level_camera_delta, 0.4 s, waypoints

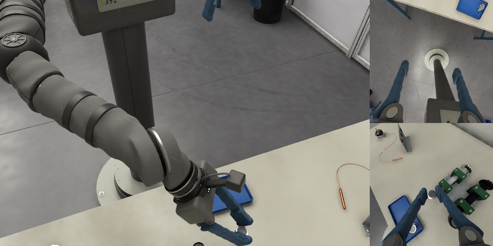R 108 593 287, 63 77 -12, -19 0 -98, 22. L 116 387 762, 0 100 0, -89 0 -45, 124. Camera 698, 0 72 69, 100 0 0

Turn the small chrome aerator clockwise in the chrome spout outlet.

R500500500500565500492 L500500500
